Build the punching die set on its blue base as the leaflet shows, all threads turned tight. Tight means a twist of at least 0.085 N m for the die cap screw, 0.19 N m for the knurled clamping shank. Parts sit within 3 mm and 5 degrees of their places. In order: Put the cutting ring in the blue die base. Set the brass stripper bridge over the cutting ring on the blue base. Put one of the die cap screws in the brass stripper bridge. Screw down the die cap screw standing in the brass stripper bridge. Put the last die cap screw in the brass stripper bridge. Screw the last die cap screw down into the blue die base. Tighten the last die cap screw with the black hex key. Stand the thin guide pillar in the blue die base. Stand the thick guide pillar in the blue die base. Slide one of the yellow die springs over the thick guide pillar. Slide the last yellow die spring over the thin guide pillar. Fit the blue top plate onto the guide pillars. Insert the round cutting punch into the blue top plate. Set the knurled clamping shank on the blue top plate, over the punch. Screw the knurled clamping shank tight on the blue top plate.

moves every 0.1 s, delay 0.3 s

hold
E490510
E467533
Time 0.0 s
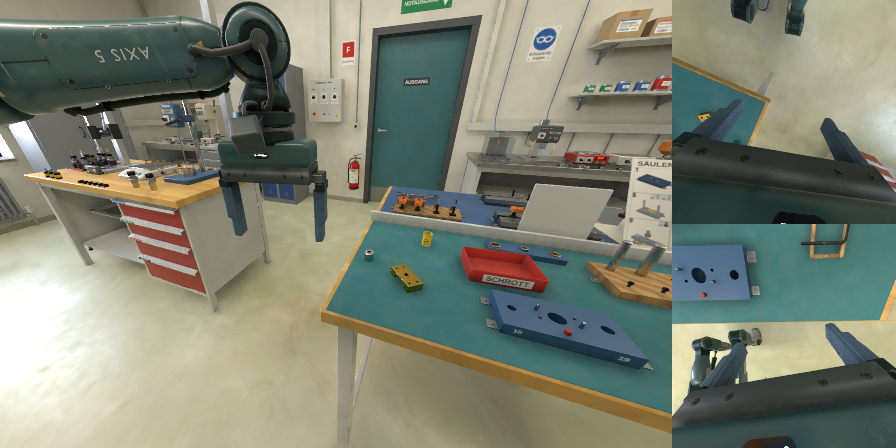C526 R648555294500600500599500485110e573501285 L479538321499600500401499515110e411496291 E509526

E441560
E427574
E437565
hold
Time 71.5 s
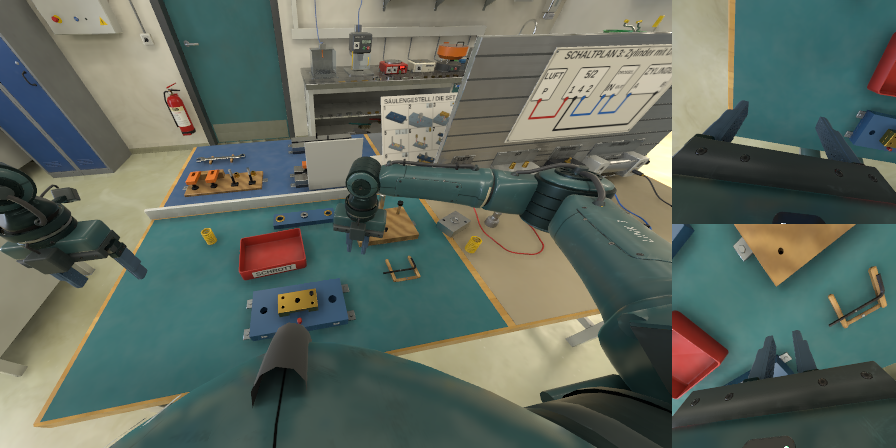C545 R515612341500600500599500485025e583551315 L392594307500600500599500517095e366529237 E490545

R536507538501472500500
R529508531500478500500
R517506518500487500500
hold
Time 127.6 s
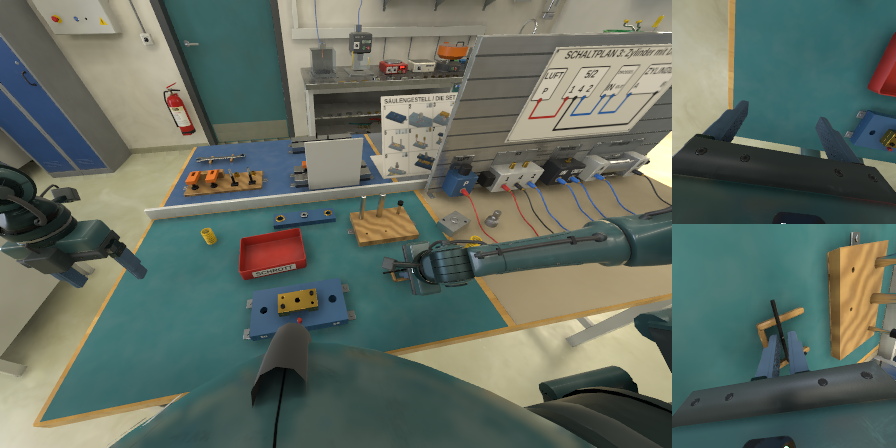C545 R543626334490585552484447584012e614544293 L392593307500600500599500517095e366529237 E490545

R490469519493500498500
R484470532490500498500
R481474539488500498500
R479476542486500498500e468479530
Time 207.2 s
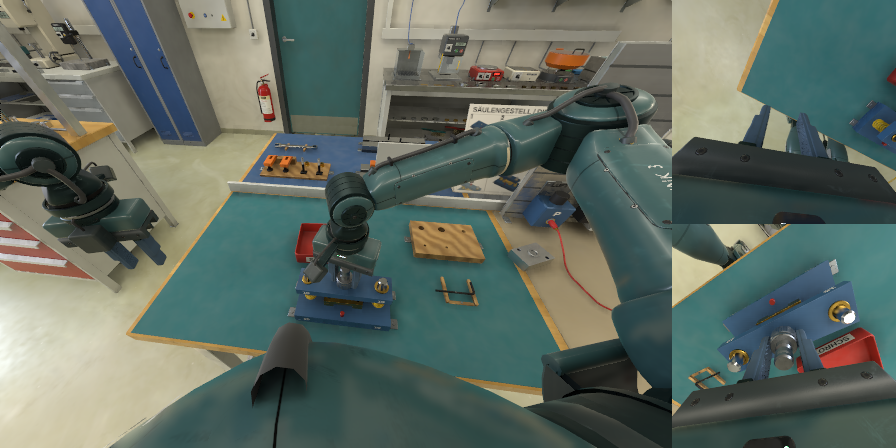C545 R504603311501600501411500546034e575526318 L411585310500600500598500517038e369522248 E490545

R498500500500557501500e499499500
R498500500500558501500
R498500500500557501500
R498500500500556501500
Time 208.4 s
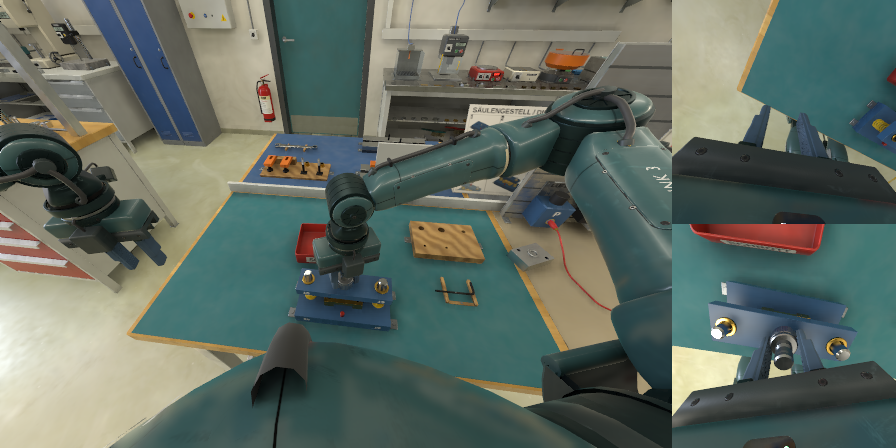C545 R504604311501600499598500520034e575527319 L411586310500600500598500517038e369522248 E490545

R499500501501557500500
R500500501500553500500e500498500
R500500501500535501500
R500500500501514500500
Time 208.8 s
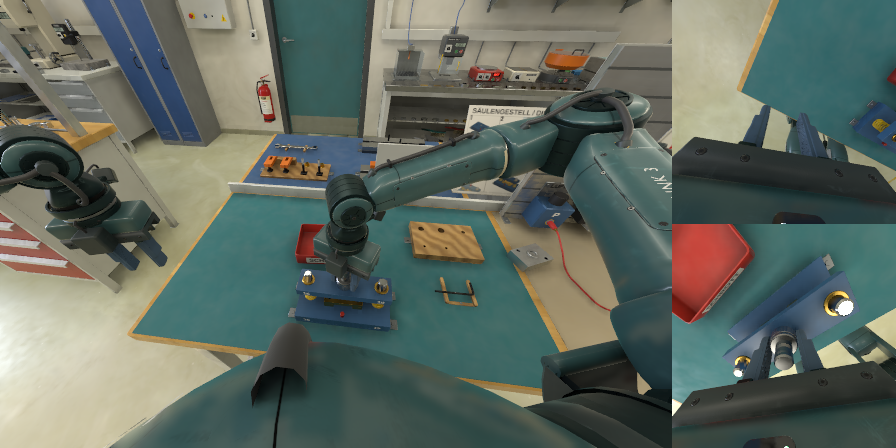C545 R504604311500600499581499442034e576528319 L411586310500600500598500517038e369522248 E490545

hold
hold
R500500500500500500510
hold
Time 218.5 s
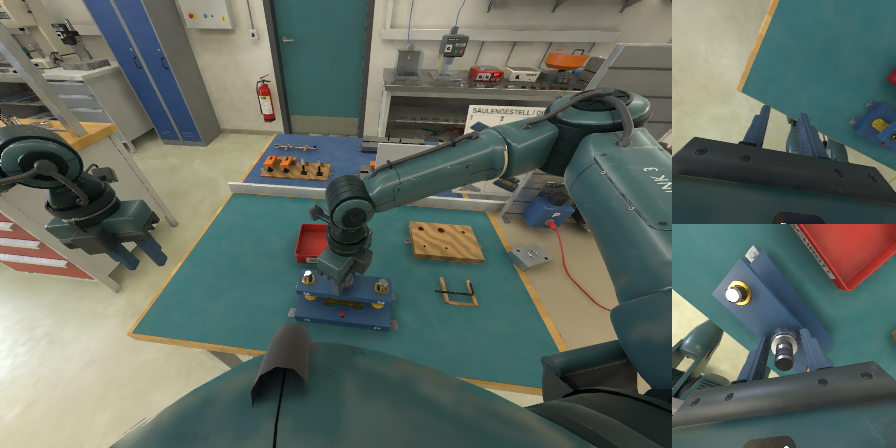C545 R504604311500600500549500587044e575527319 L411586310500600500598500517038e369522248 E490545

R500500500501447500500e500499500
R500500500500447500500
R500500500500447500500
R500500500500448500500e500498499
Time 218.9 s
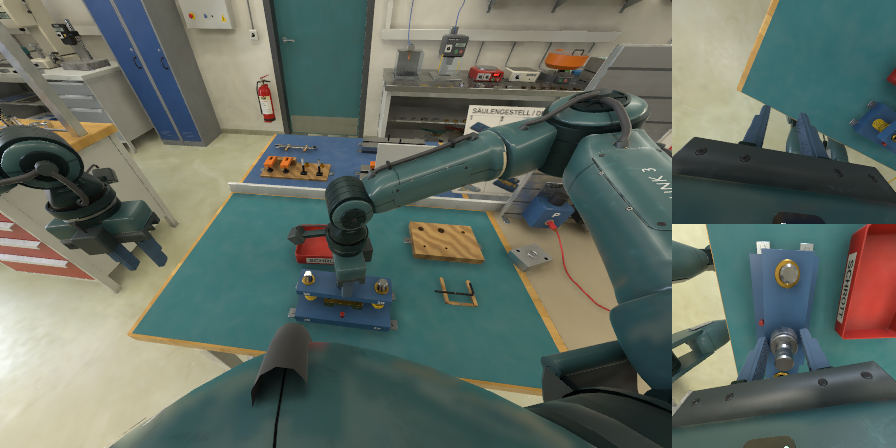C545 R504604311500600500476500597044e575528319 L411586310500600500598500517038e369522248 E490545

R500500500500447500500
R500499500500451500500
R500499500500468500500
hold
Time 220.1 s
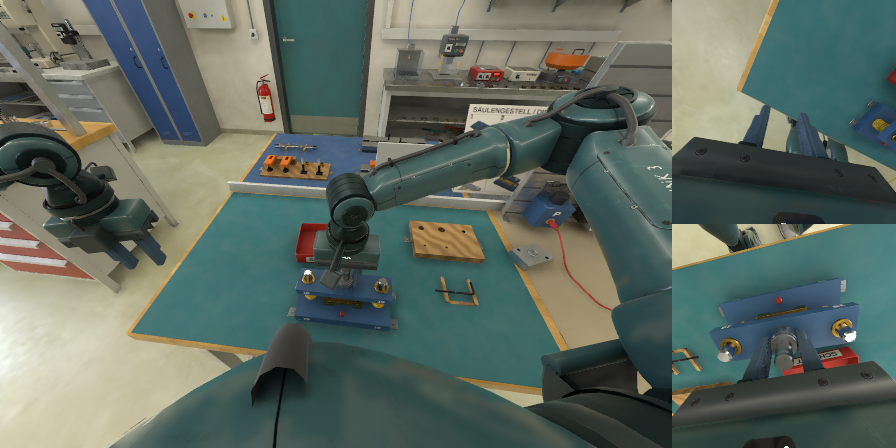C545 R504603311500600500400500509034e575527318 L411585310500600500598500517038e369522248 E490545

R499500500500551500500
R499500500500553500500
R499500500500553500500
R499501500500554500500e499500501
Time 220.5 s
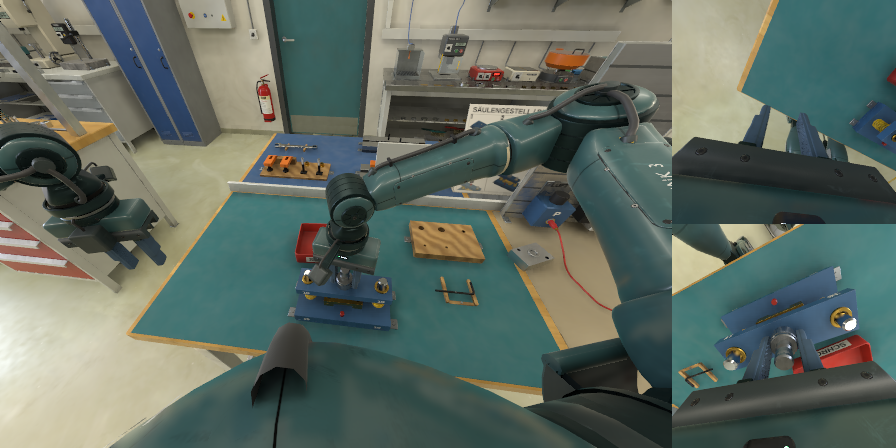C545 R504603311500600500407500537034e575526318 L411585310500600500598500517038e369522248 E490545

R499501500500553500500
R499501500500553500500
R499501500500553500500e500500500
R499501500500554501500
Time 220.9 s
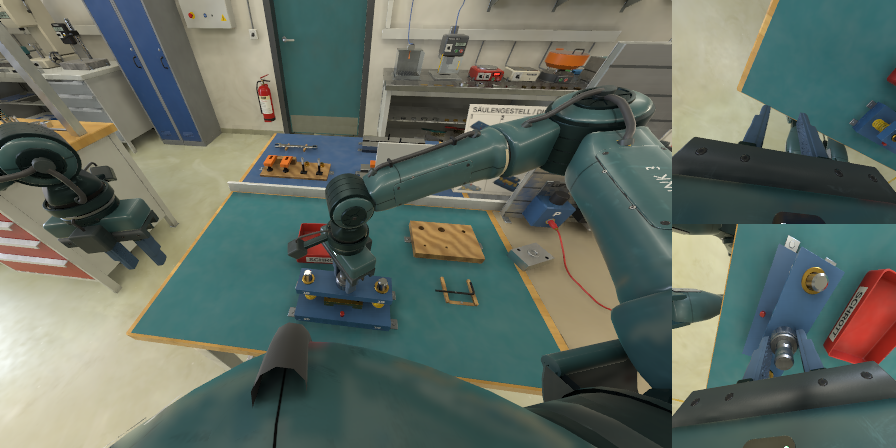C545 R504604311500600500458500591034e575527319 L411586310500600500598500517038e369522248 E490545

R499501500500553501500
R499501500500553501500e500500500
R499501500500553501500
R499501500500554501500
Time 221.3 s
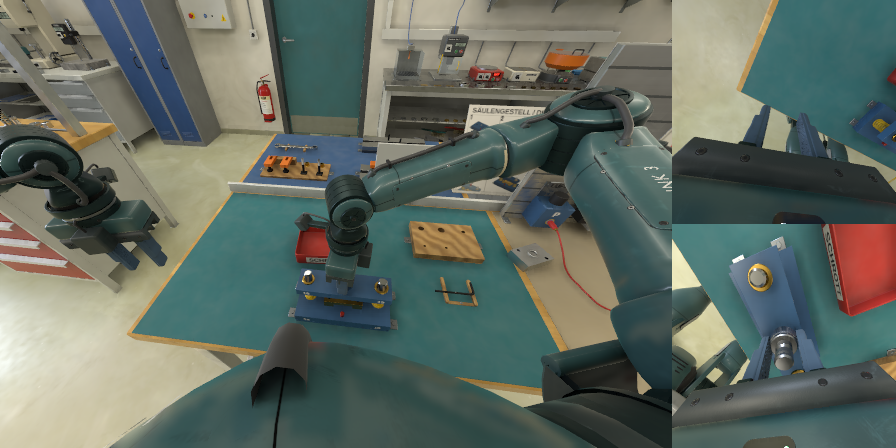C545 R504604311501600500532500595034e575527319 L411586310500600500598500517038e369522248 E490545

R499501500500554501500e500501500
R500500501500551500500
R500500500500533500500
R500500499499513500500
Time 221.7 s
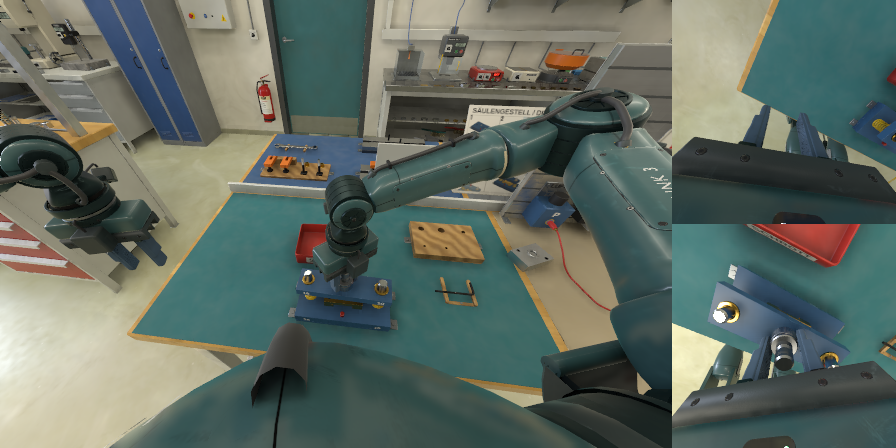C545 R504604311500600500588500547035e575528319 L411586311500600500598500517038e369522248 E490545

hold
hold
R500500500500501500510
R500500500500501500509
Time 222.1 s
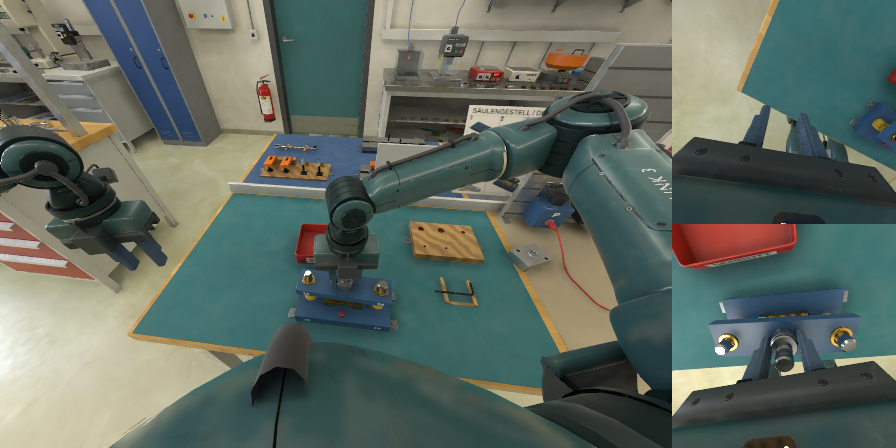C545 R504604311500600500600500502035e575528319 L411586310500600500598500517038e369522248 E490545

hold
hold
hold
hold
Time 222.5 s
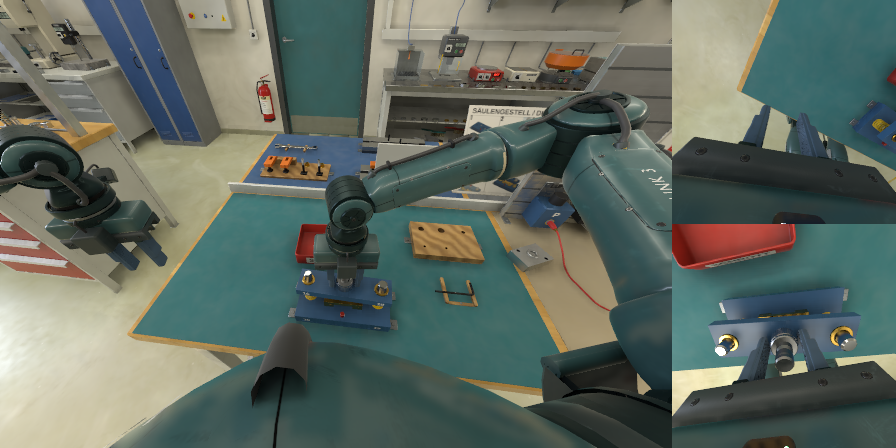C545 R504604311500600499600500501044e575528319 L411586310500600500598500517038e369522248 E490545

R500485500
R500469500
R500461500e505478495
R503463501e508480494
R518474509500500500500e522486489
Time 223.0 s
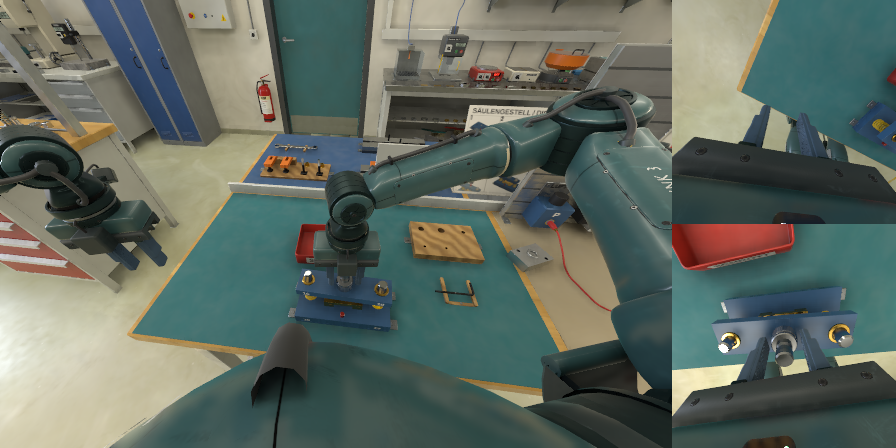C545 R504600311500600499600500501044e576527318 L411586310500600500598500517038e369522248 E490545

R534487516
R545498521
R549503523
R550507524
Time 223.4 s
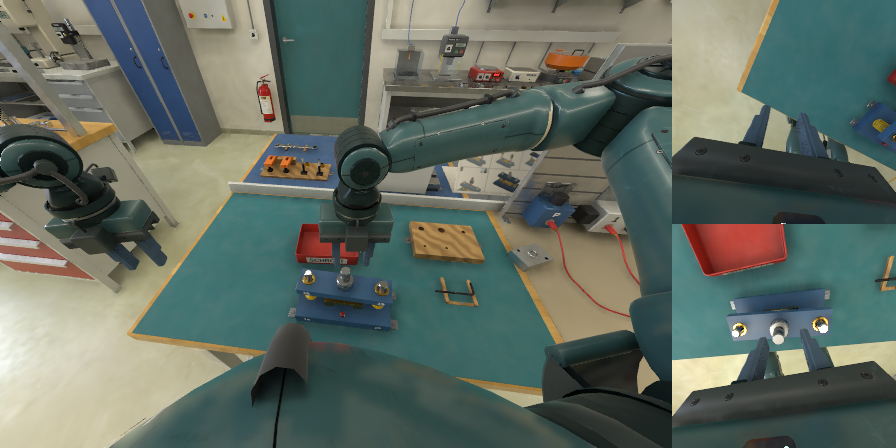C545 R509587314500600500600500501044e581519315 L411586310500600500598500517038e370522248 E490545

R549509524
R549509524e535509474
R549509524e529507475
R549508524e525507476
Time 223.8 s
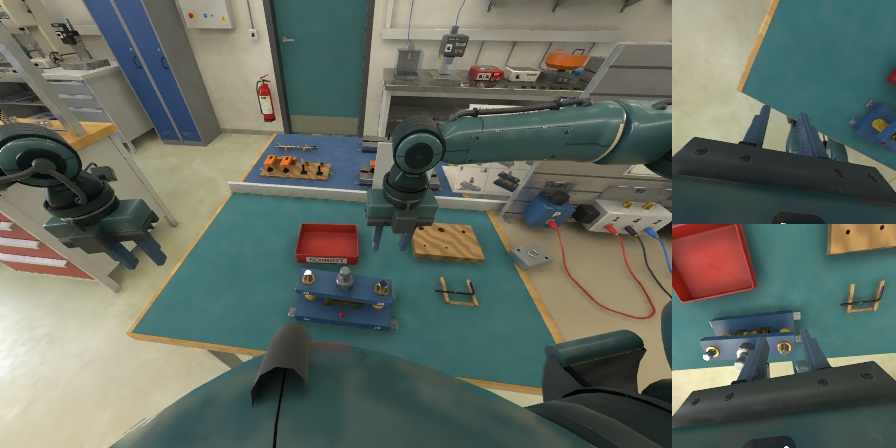C545 R529588323500600499600500501044e599522307 L411585311500600500598500517038e369522248 E490545

R546508522
R529505514
R510502505
hold
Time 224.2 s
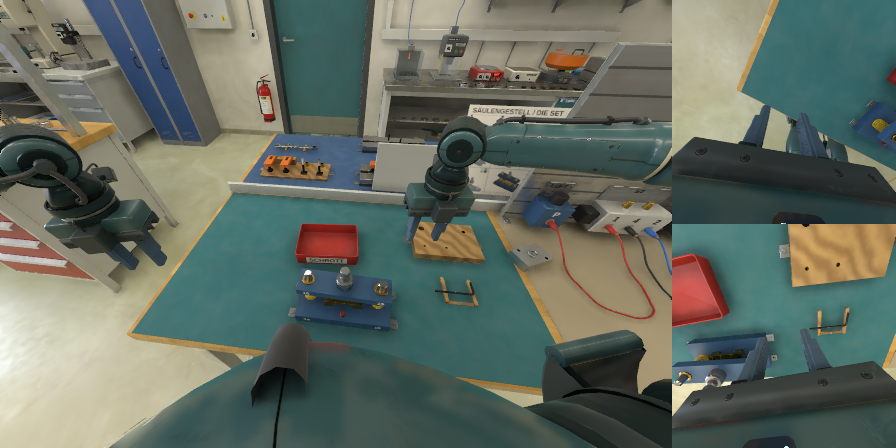C545 R550592333500600499600500501044e612527296 L411586310500600500598500517038e369522248 E490545

hold
R500500500
hold
hold
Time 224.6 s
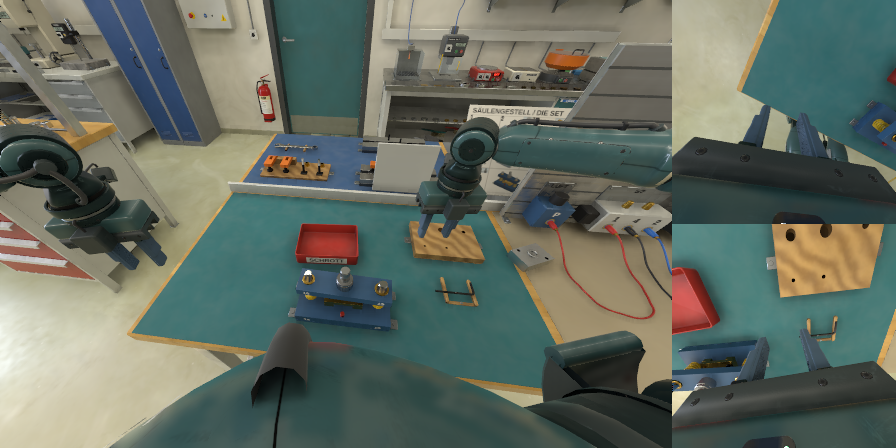C545 R554593335500600499600500501044e615528293 L411586310500600500598500517038e370522248 E490545

hold
hold
hold
hold
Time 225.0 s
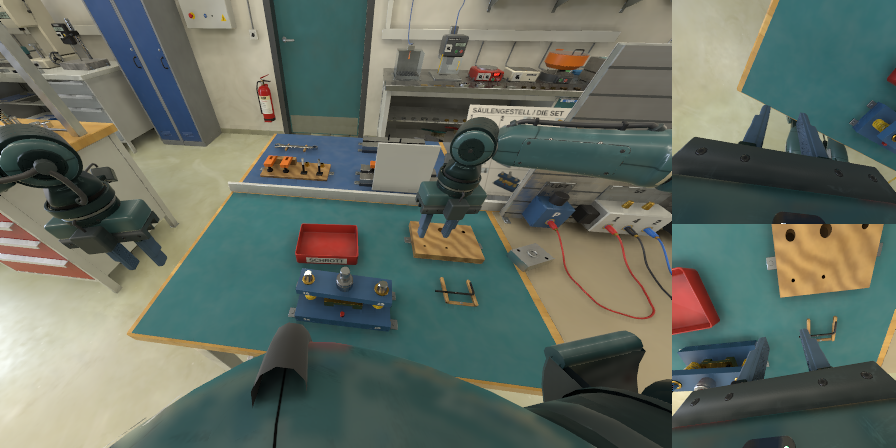C545 R554593335500600499600500501044e615528293 L411586310500600500598500517038e369522248 E490545

hold
hold
hold
hold
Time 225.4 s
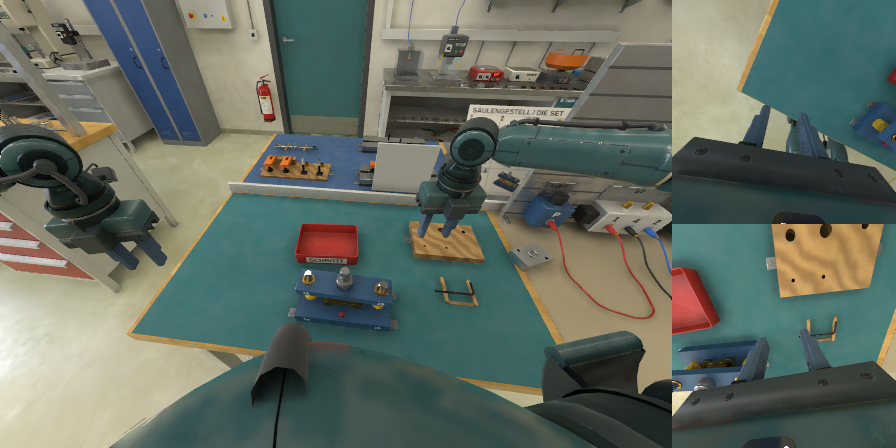C545 R554593335500600499600500501044e615528293 L411586310500600500598500517038e369522248 E490545

done
